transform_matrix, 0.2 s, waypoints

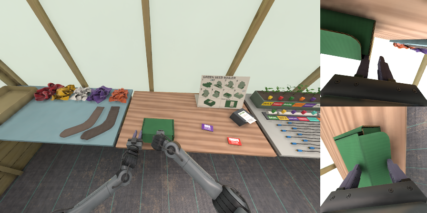R 609 22 80, 57 -2 -82, -82 1 -57, 72. L 628 183 91, 98 -3 -19, 2 100 -1, 26. Base. Camera 240 5 800, 68 4 -74, 6 -100 0
right matrix: -0.021 -0.821 0.571 0.609 -1.000 0.014 -0.016 0.022 0.005 -0.571 -0.821 0.080; gripper: 0.072
left matrix: -0.188 0.024 0.982 0.628 -0.007 1.000 -0.026 0.183 -0.982 -0.012 -0.187 0.091; gripper: 0.026
base: 0.000 0.000 0.000

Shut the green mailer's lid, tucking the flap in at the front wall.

right matrix: -0.021 -0.820 0.572 0.618 -1.000 0.015 -0.015 0.024 0.003 -0.572 -0.820 0.087
left matrix: -0.207 0.023 0.978 0.625 0.003 1.000 -0.023 0.183 -0.978 -0.002 -0.207 0.084
